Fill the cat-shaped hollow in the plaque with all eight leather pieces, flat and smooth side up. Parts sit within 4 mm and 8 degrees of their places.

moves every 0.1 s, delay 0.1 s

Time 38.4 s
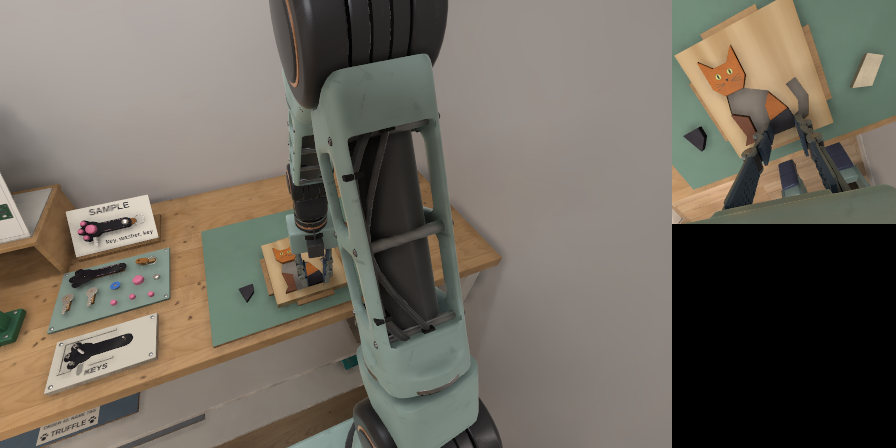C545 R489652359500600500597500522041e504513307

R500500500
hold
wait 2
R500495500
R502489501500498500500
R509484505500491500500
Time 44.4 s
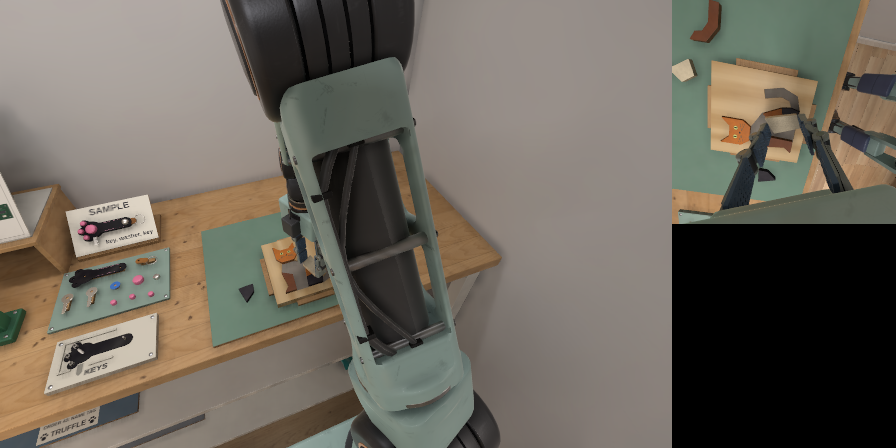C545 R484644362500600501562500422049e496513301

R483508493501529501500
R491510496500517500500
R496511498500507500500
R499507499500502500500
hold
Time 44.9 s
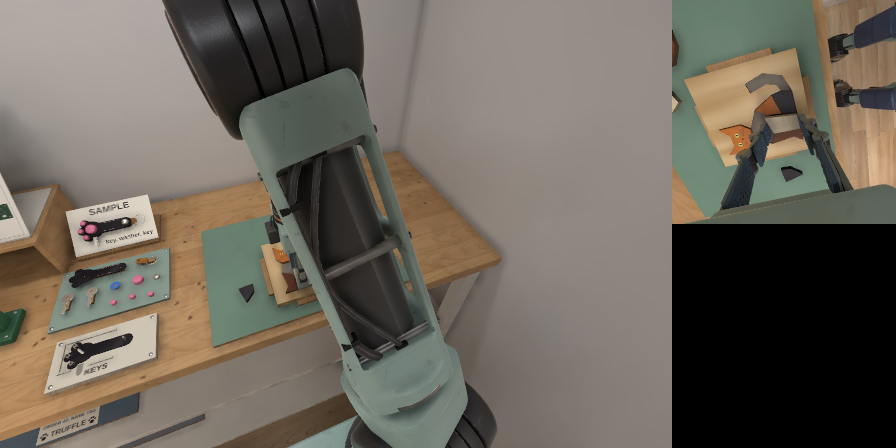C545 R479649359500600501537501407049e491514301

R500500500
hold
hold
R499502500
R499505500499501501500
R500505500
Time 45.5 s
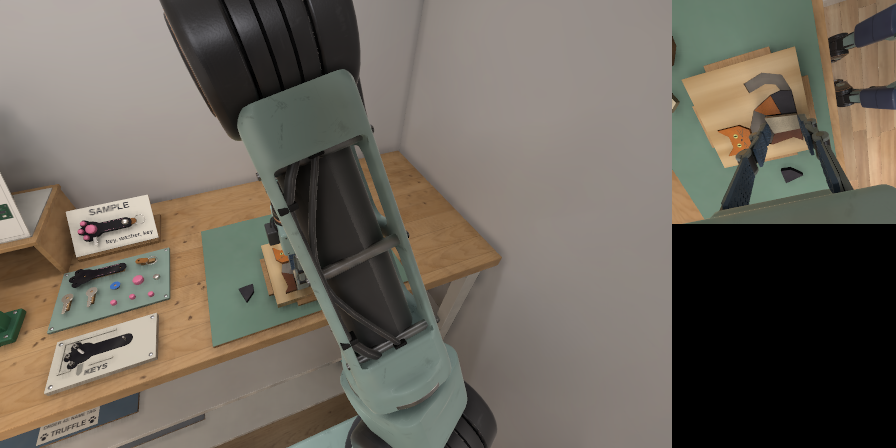C545 R478650359499600501537501407049e491515302

R501503500500500500500
R500502500
R500503500
R500503500
R500503499
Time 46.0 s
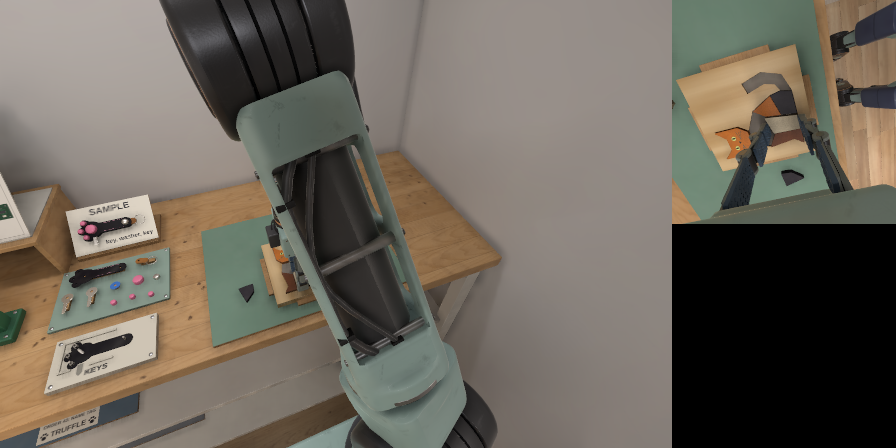C545 R479651359500600501537501407049e491516303

R500502499
hold
hold
R500500500500500500510
R500500500500500500505
hold
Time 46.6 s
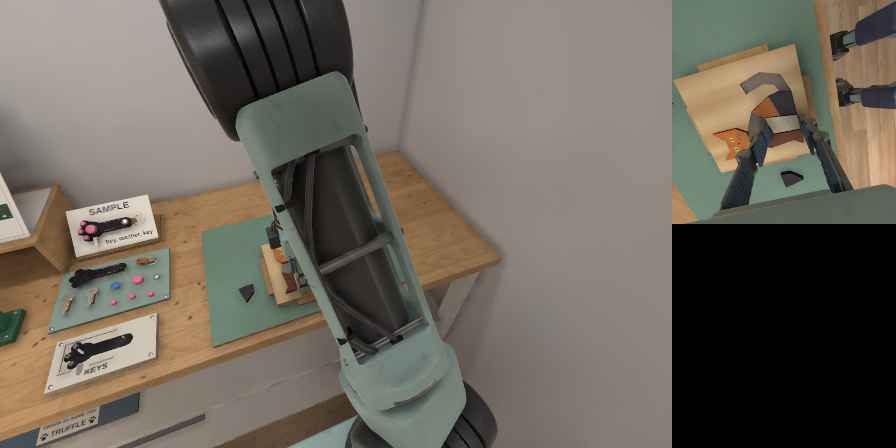C545 R479652359499600500537501407053e490516303

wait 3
R500496500
R501490502
R506486511
R512485521500501500475
R519489532
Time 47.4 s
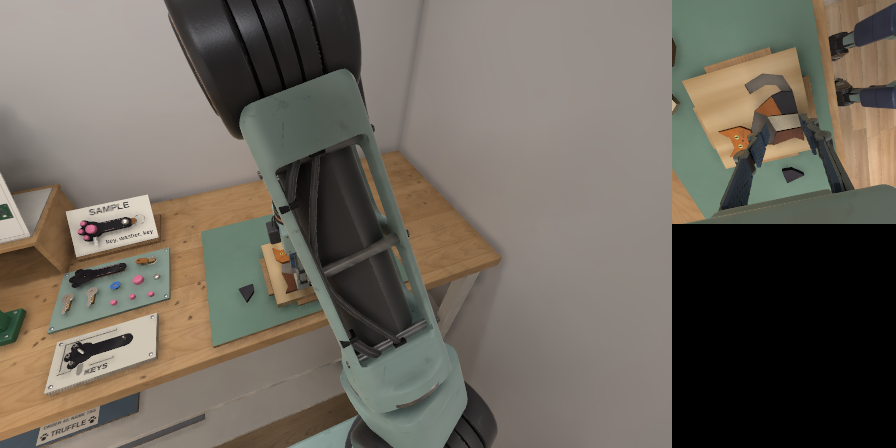C545 R480648361499600501537501407054e492515302

R524493541
R527497546500501500500
R528499546
R527500545
R527501546501501500500
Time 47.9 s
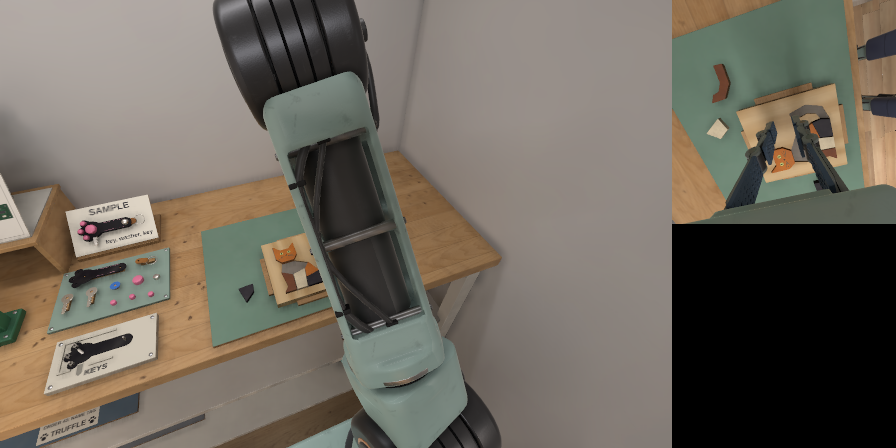C545 R494644385499600500535500406029e495522318

R527503546
R526504543501501500500
R522508537
R516511528
R509512515
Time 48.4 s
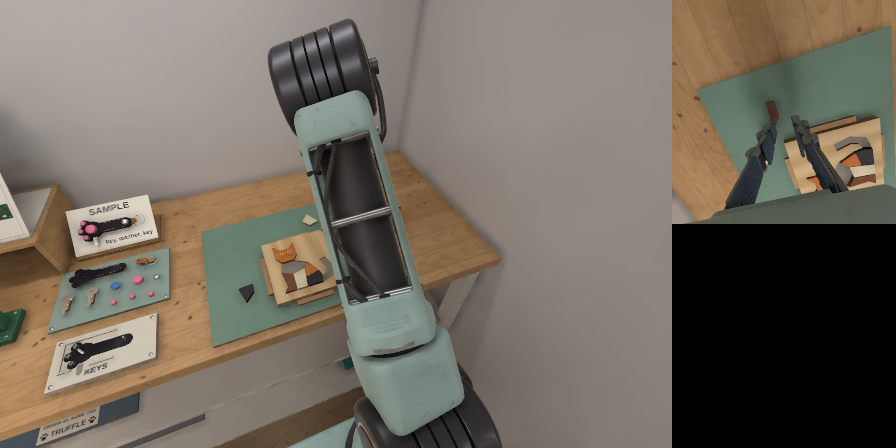C545 R506647407499600500534500406029e500535333

R503511506
R500506501
hold
R500500500
hold
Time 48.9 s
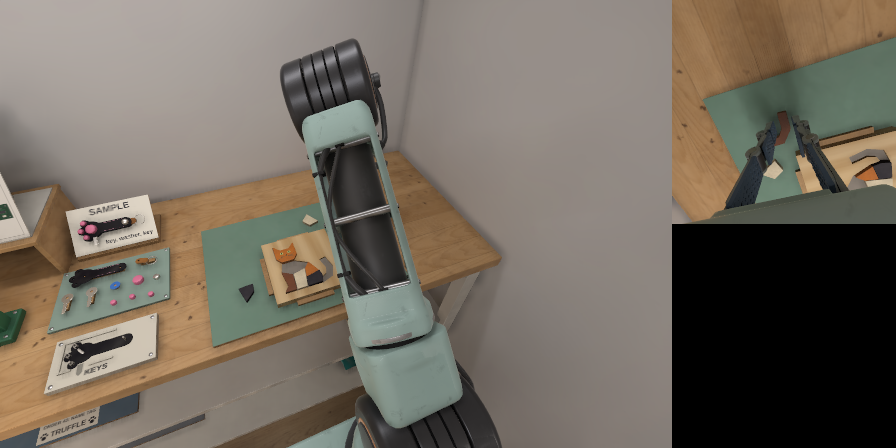C545 R508651410499600501534501406029e500536335

R500501500500501500500
R500503500
R500506500500501500500
R500508500
R500508499
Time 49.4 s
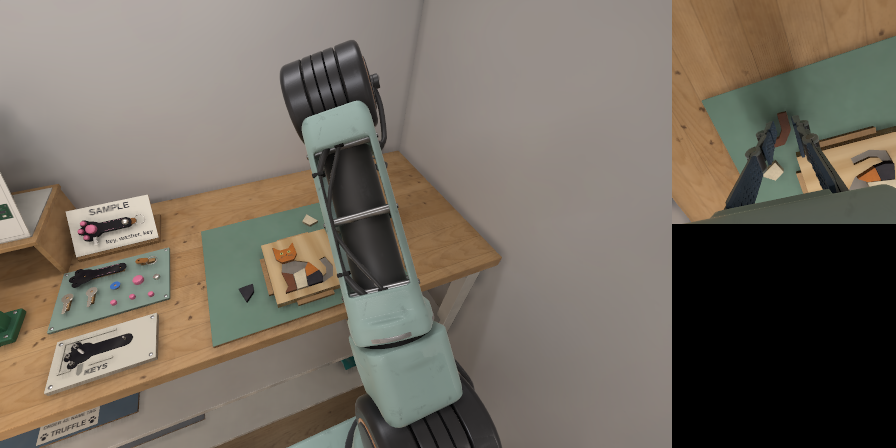C545 R508652410499600501532501405029e500537335

R500507499
R500505500
hold
hold
R500500500500500500482
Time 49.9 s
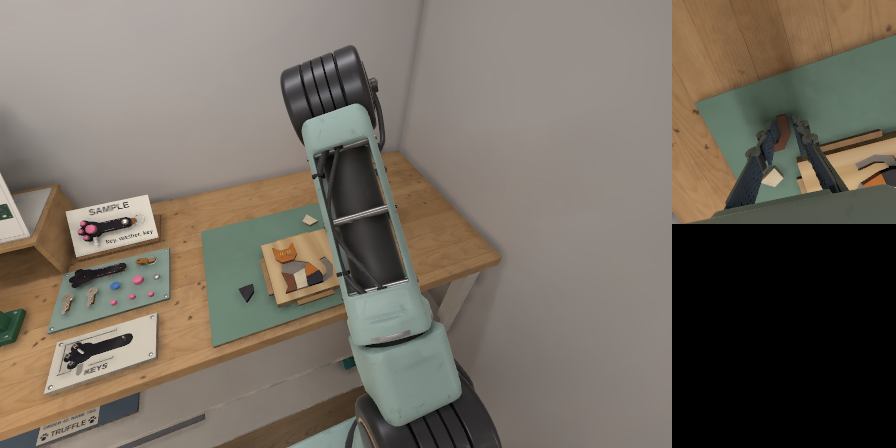C545 R508655410499600501532501405029e500538336

hold
hold
hold
hold
hold
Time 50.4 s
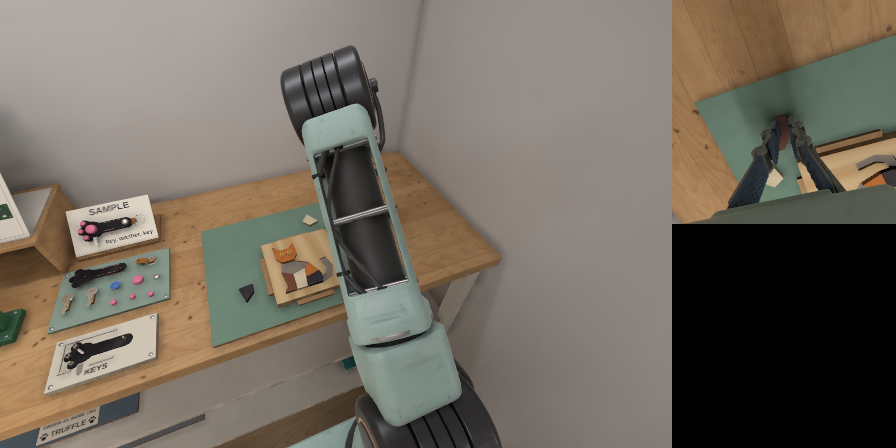C545 R508655410499600501532501405015e500538336

R499500500500500500495
R499500500500500500504
R500500500
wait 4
R500495500
R499488499500499500500
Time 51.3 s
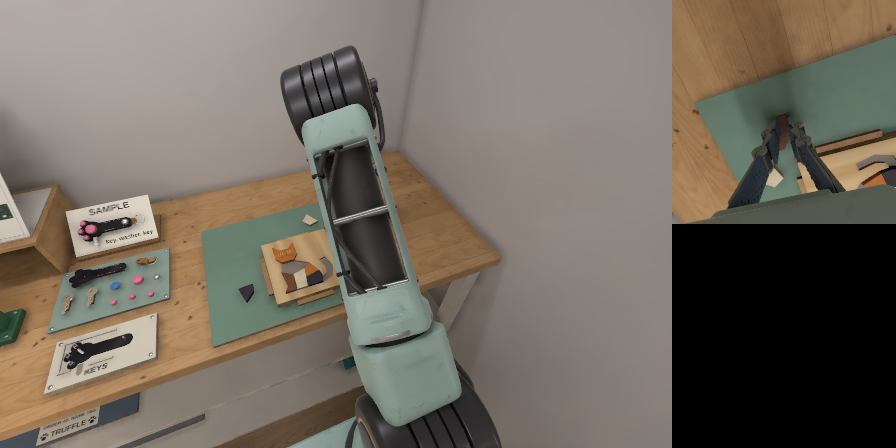C545 R508655410499600501532501405015e500538336

R498480495500493500500
R496476490500485500500
R494479483500474500500
R491486476499465499500
R490492473499460499500
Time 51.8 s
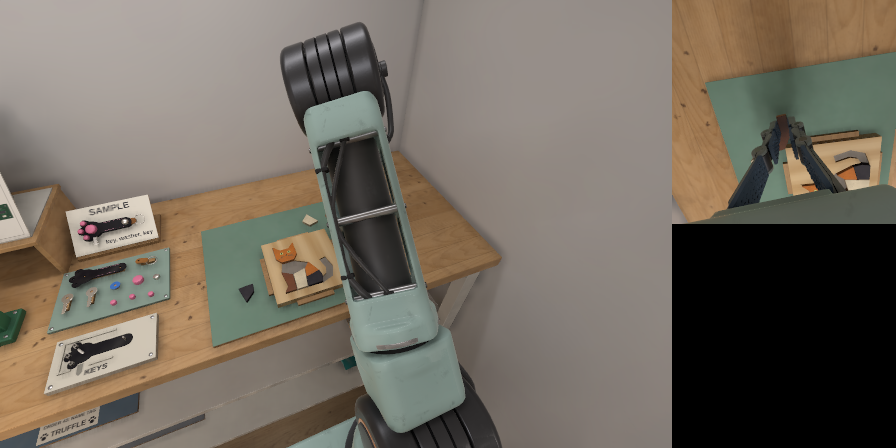C545 R506646406499600501553501415015e501531330

R490496472499459500500
R490498472499459500500
R490499471499458500500
R489499471499458500500
R490500472500458501500
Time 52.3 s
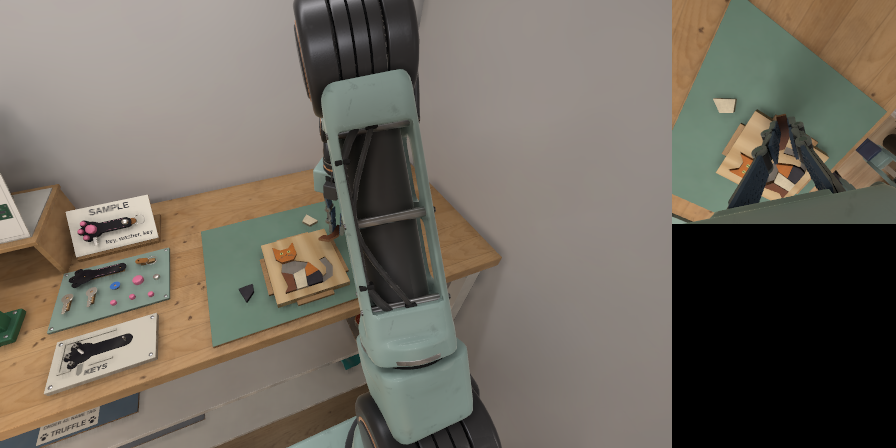C545 R501643390500600501597500475015e506521320

R490502472500459500500
R490504473499460500500
R491507477499466500500
R494510482499473500500
R496511489500484500500
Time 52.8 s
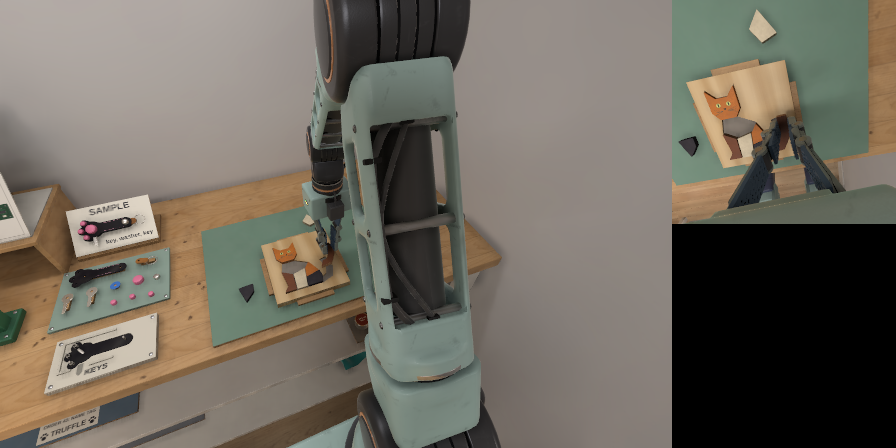C545 R496645376500600501588500547015e510516314

R498511495
R500507499499499500500
hold
hold
hold
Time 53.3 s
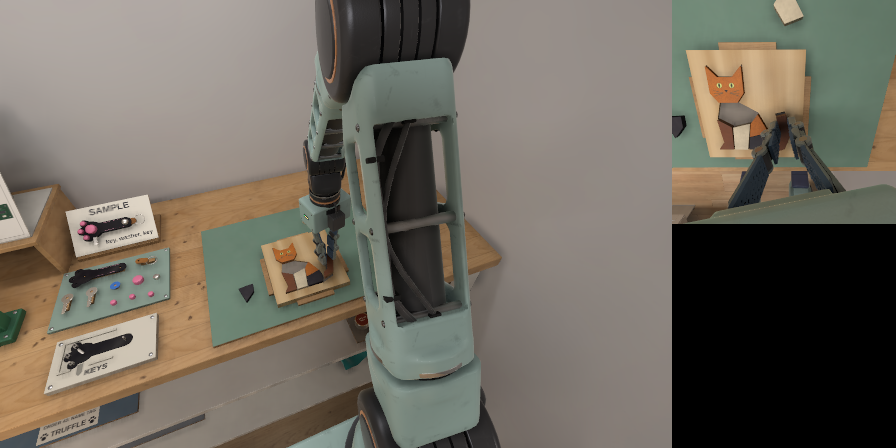C545 R495649373500600500581500559015e510516315

R500502500501500501500
R500505500
R499504500
R498503500
hold
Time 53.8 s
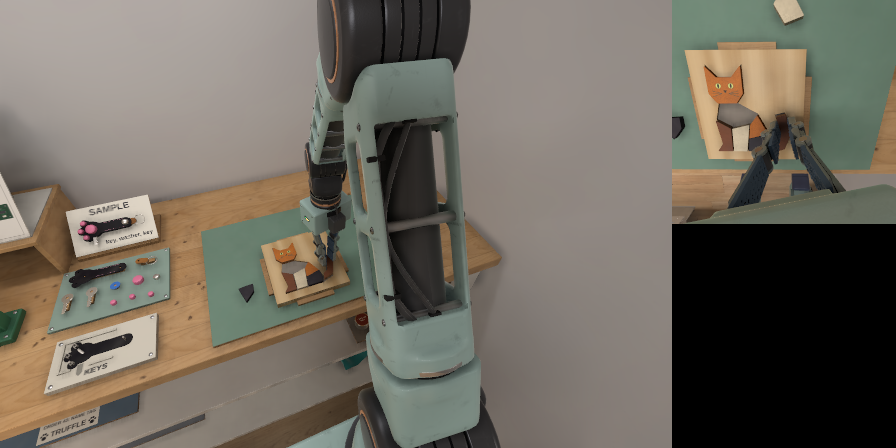C545 R495651373499600500581501559015e510517315

hold
hold
R500501499
hold
R500502500
R500502500
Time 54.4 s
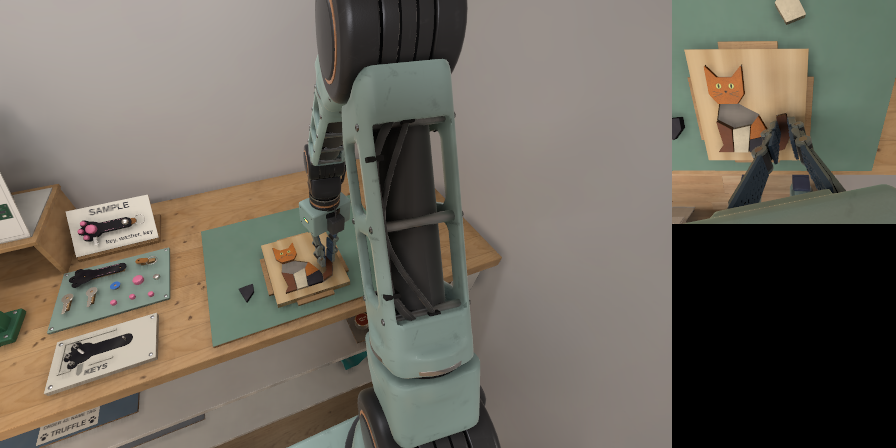C545 R494651373499600501581500559015e510517316

R500503500
R500503500
hold
hold
R500500500500500500510
R500500500500500500505
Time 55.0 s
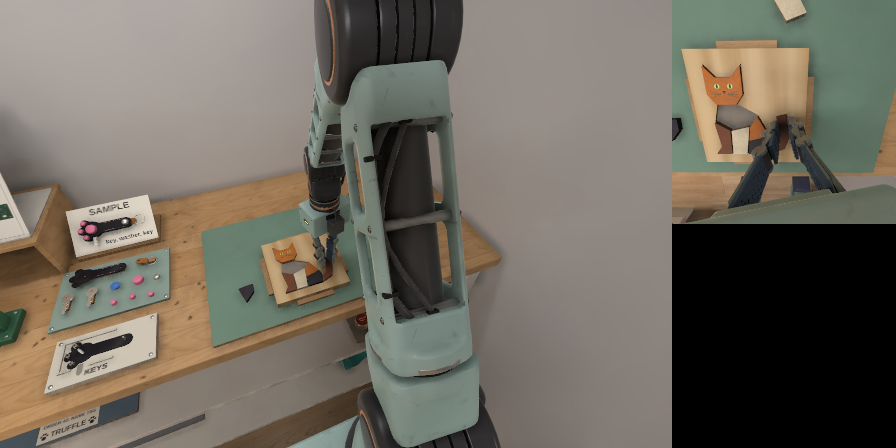C545 R494652373499600500581500559015e510517316

hold
hold
hold
hold
R500496500
R500491502
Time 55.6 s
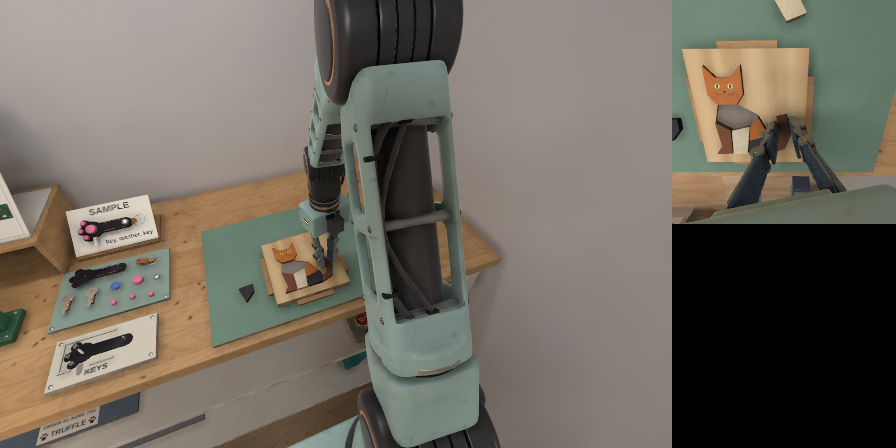C545 R494652373499600500581500559020e510517316

R497486509500498500500
R494484519500496500521
R489487532500493500500
R486492542500491500500
R484497546500490500500e490521527
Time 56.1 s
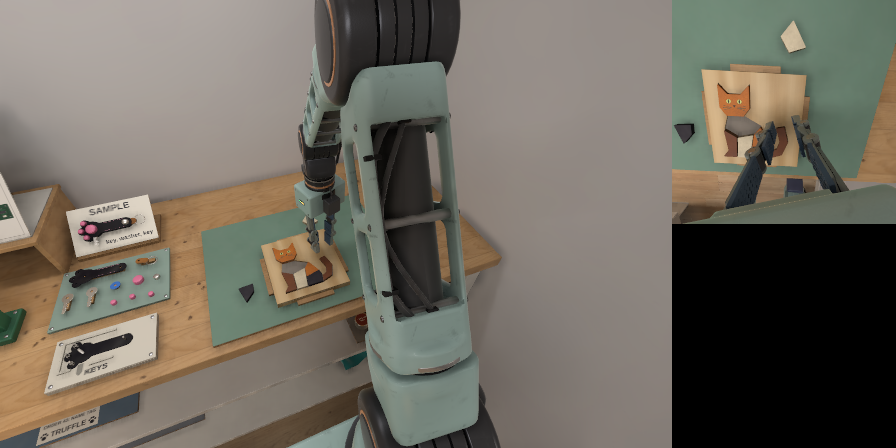C545 R490645386499600500575500567042e509520320

R484500547500490500500
R484502546501490500500
R486504545501490500500
R487507538501492500500
R490511529501494500500
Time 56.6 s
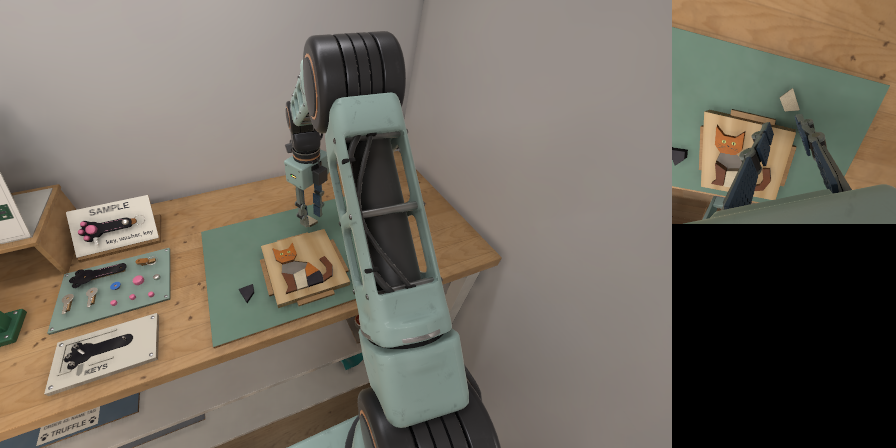C545 R482646409500600499562501579041e505536336

R495512517501496500500
R499510506
R500506501
hold
hold
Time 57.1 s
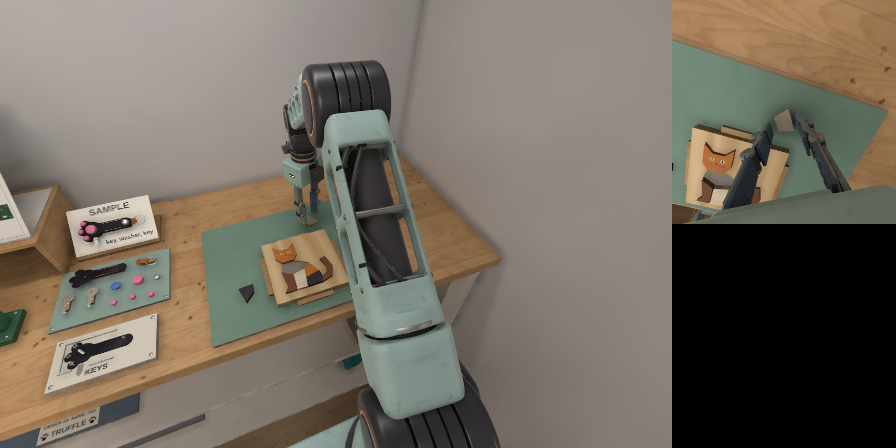C545 R481651414500600500559500581041e504541340

hold
R499502500
R499506500
R500509500
R500509500
R500506500
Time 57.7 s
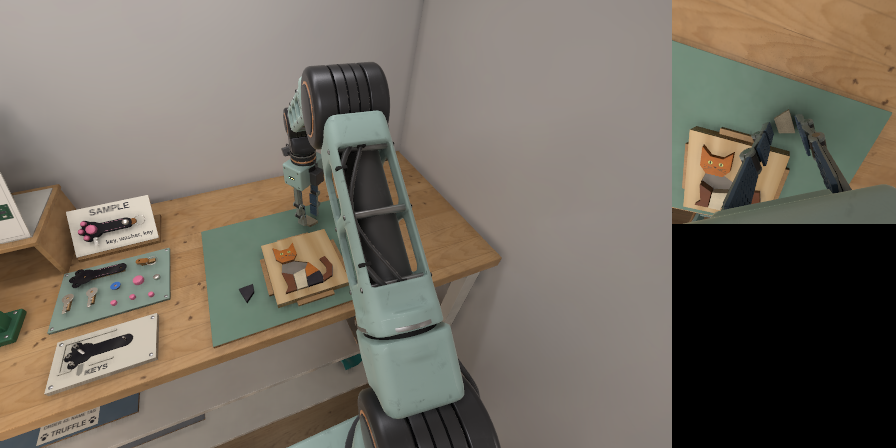C545 R480653414500600500559500581041e504542340

R500504499
R500503499
hold
hold
R500500500500500500483
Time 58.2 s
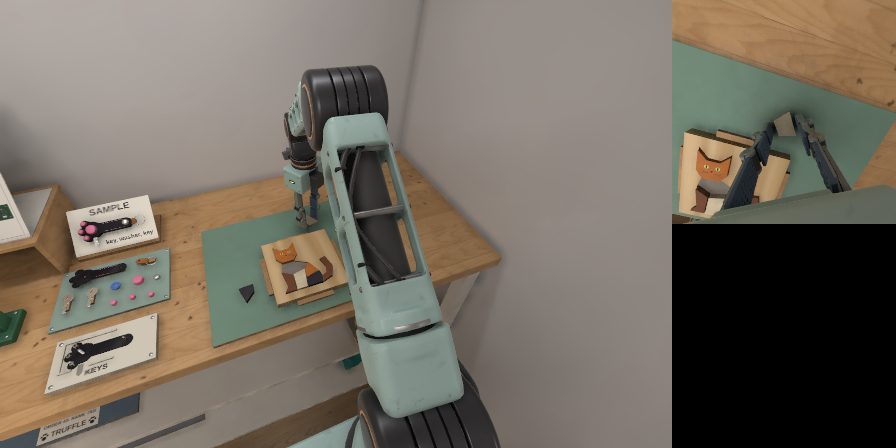C545 R480655413500600500559500581041e503543340

hold
hold
hold
hold
hold
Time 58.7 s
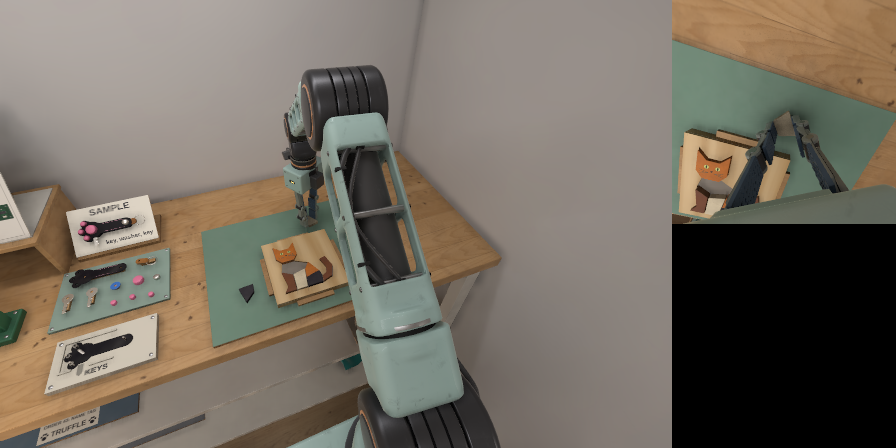C545 R480655413500600500559500581028e503543340

R500500500500500500494
hold
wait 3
R500495500
R500488499
R499479493500504500500
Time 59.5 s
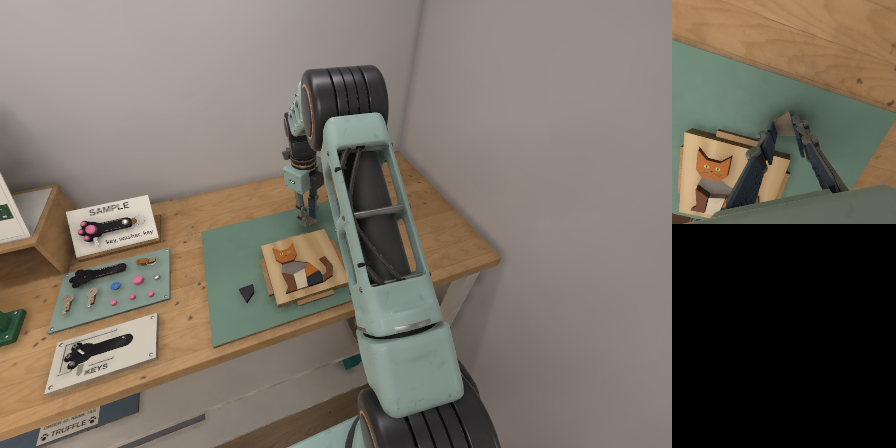C545 R480655413500600500559500581028e503542340

R496475483500510500500
R492478468500518500500
R490485455500525500500
R488492449499529500500
R488496448499530500500
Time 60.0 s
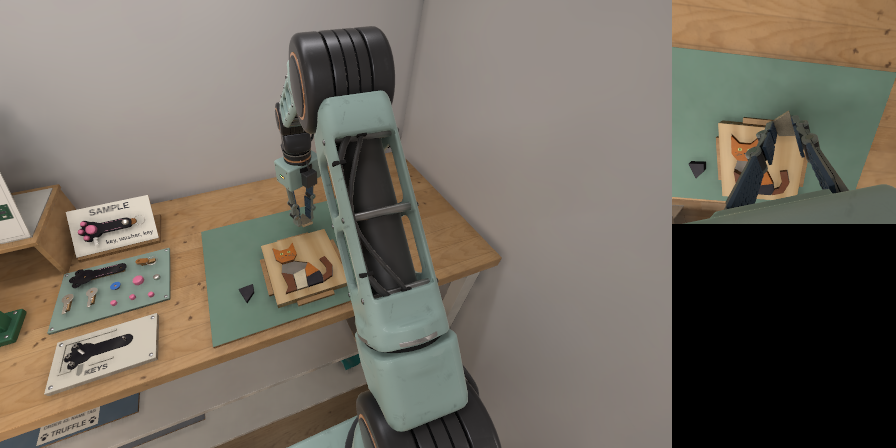C545 R478644401499600501577500564028e502529329

R488500448499529499500
R489502449499528499500
R490506457499525500500
R492510468499519500500
R496512481499511500500
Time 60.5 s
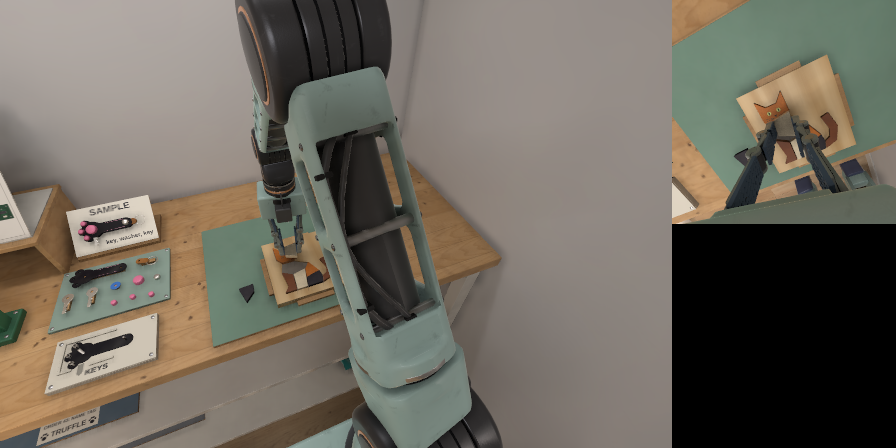C545 R472645374500600501599500516028e497518312

R498511493500504500500
R500507498
hold
hold
hold
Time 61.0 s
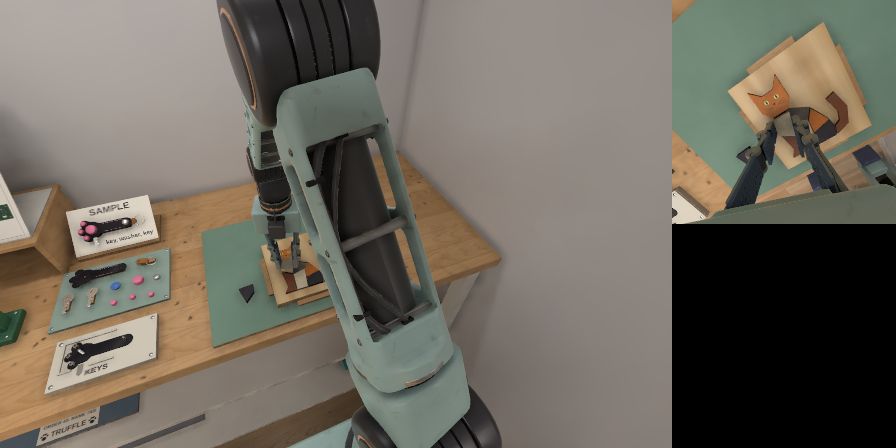C545 R471649368500600501600500506028e495518311

R500503501
R500505501499500501500
R500505500
R500503499
R500502499
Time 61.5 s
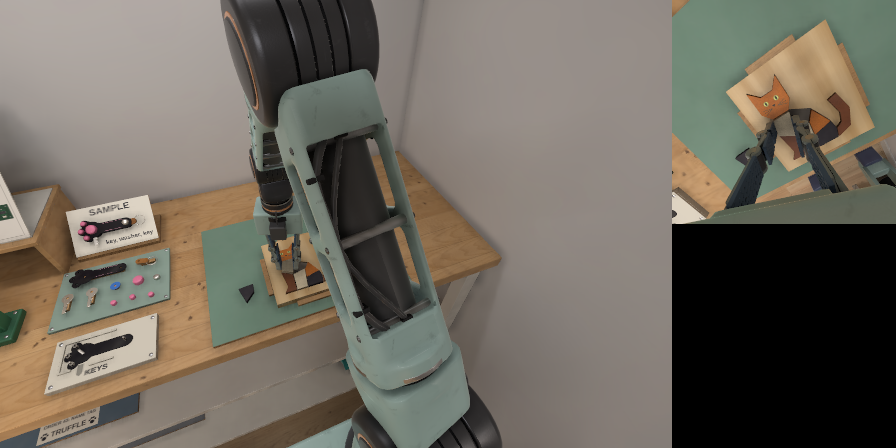C545 R471651368499600500600501506028e495519312

R500503500
R499504501
R499503501
hold
hold
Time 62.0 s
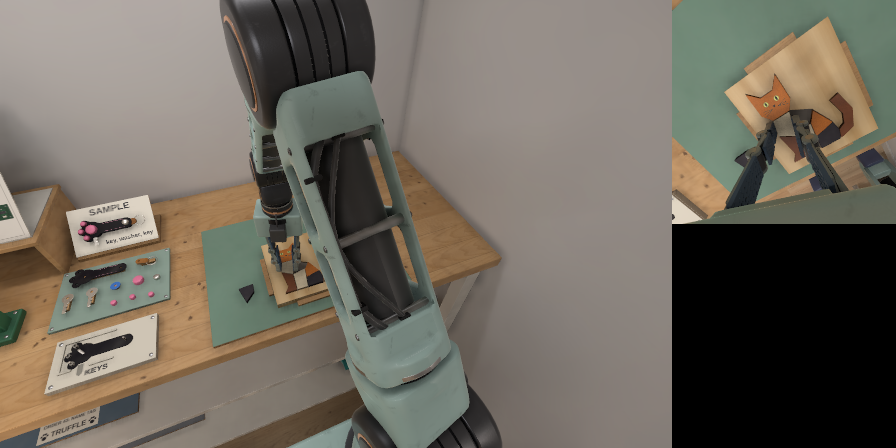C545 R470652369499600500600501506028e495519313

R500500500500500500510
R500500500500500500505
hold
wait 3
R500496500
R499491499500501500500
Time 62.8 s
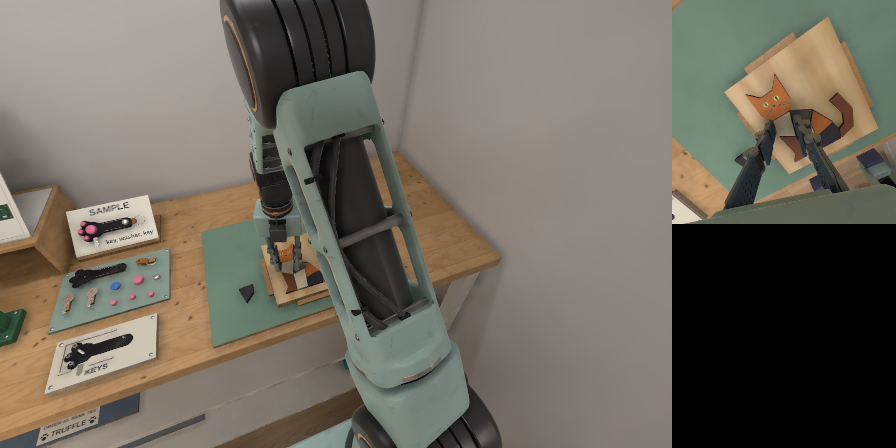C545 R470652369499600500600501506033e495519313

R493485495500504500500
R485483490500507500517
R474487482500512499500
R466493476500517499500
R463499474500518500500
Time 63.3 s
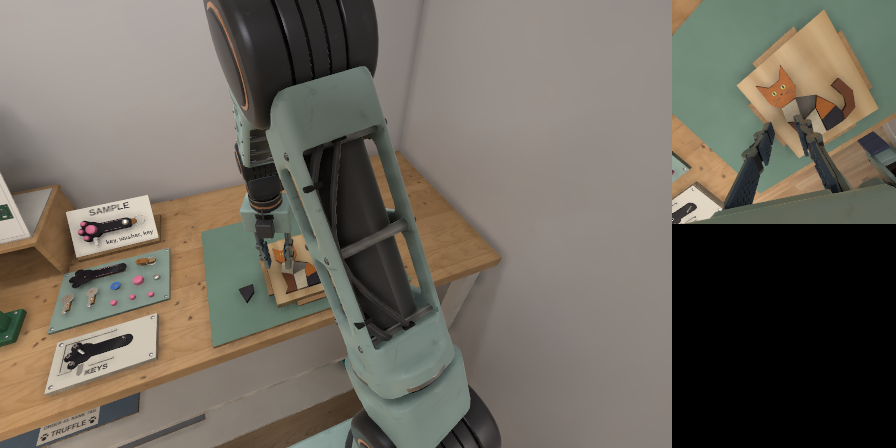C545 R462645363499600500600501492048e491516305

R464502475501518500500
R470508479500515500500
R478513484500511500500
R489513492500506500500
R496510498
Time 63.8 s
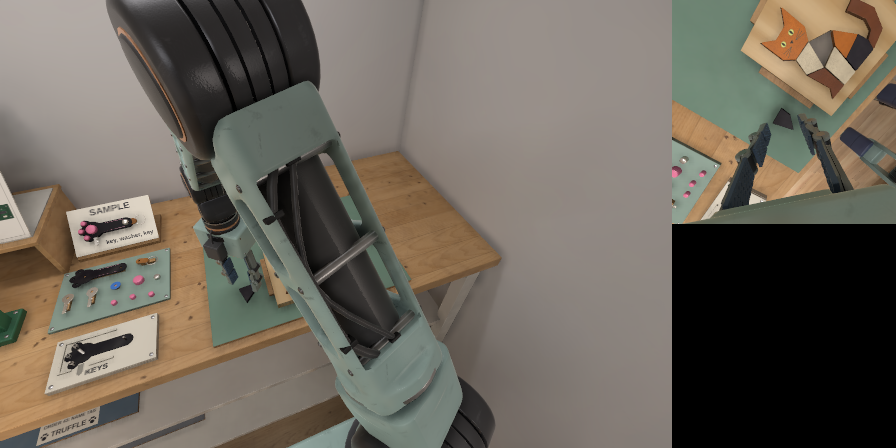C545 R447649352500600501594500465050e483518300

R500506500
hold
hold
hold
R500503500
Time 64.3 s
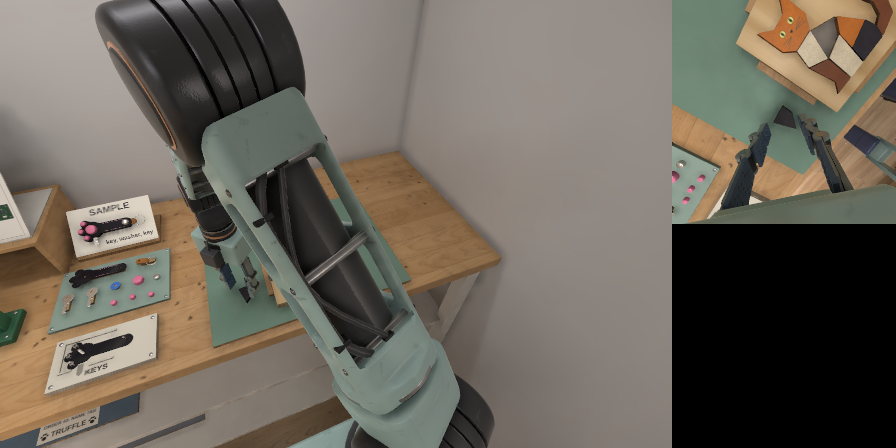C545 R446651351500600501594501465050e482519301

R500505500500500501500
R500507500
R500508500
R500507499
R500505500
